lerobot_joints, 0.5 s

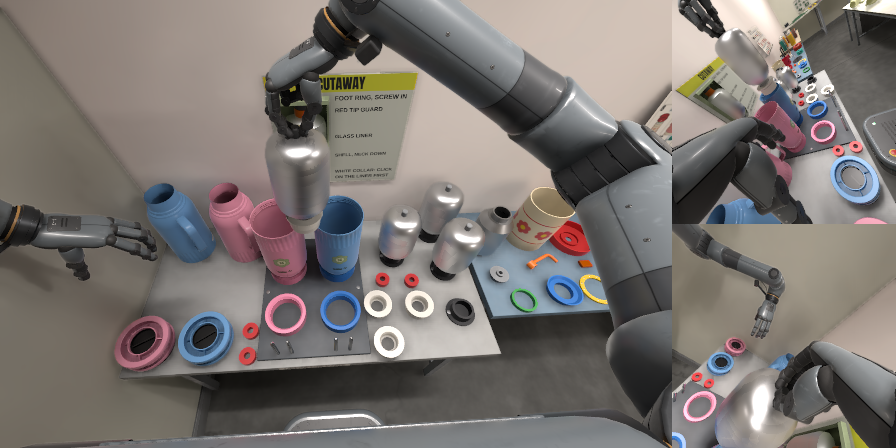R joints 72 41 -43 100 95 -77 -14, 547 41 586, 0 3 -100, 10 99 3, 6, tips 17 37 123, 25 60 124, 6 59 124, -13 42 57. L joints -11 58 18 113 94 -86 -56, 429 408 377, 0 0 -100, -40 92 0, 96, tips 17 13 122, 29 -106 123, 6 -107 124, -18 -107 121. Torso joints 801. Base. Camera 126 -4 868, 61 -3 -79, -5 -100 0
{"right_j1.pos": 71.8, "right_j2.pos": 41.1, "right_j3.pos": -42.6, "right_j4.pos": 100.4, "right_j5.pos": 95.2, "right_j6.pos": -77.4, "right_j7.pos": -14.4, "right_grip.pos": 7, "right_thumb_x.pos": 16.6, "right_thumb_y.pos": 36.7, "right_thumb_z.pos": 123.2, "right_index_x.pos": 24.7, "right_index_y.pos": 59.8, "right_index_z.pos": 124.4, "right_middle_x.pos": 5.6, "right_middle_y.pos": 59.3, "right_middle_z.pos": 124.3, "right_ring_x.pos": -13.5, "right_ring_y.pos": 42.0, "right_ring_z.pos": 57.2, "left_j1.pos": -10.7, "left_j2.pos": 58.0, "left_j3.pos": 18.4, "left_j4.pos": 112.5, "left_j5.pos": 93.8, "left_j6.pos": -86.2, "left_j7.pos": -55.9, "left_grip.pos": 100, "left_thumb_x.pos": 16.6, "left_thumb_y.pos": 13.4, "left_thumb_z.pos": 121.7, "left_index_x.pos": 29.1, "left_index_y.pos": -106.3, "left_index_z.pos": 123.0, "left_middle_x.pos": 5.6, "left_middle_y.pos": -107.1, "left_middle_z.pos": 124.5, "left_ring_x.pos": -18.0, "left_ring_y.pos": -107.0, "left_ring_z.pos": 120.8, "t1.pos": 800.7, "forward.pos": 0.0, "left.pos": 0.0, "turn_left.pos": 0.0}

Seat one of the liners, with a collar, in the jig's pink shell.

{"right_j1.pos": 79.4, "right_j2.pos": 27.9, "right_j3.pos": -49.0, "right_j4.pos": 84.1, "right_j5.pos": 86.3, "right_j6.pos": -71.9, "right_j7.pos": -9.0, "right_grip.pos": 0, "right_thumb_x.pos": 19.7, "right_thumb_y.pos": 60.6, "right_thumb_z.pos": 113.3, "right_index_x.pos": 23.7, "right_index_y.pos": 47.2, "right_index_z.pos": 119.6, "right_middle_x.pos": 5.6, "right_middle_y.pos": 47.6, "right_middle_z.pos": 118.5, "right_ring_x.pos": -13.2, "right_ring_y.pos": 41.3, "right_ring_z.pos": 57.9, "left_j1.pos": -10.8, "left_j2.pos": 58.0, "left_j3.pos": 18.6, "left_j4.pos": 112.8, "left_j5.pos": 93.8, "left_j6.pos": -86.2, "left_j7.pos": -55.8, "left_grip.pos": 100, "left_thumb_x.pos": 16.7, "left_thumb_y.pos": 13.5, "left_thumb_z.pos": 121.8, "left_index_x.pos": 29.3, "left_index_y.pos": -106.2, "left_index_z.pos": 123.1, "left_middle_x.pos": 5.6, "left_middle_y.pos": -107.3, "left_middle_z.pos": 124.9, "left_ring_x.pos": -17.8, "left_ring_y.pos": -107.5, "left_ring_z.pos": 120.8, "t1.pos": 800.9, "forward.pos": 0.0, "left.pos": 0.0, "turn_left.pos": 0.0}
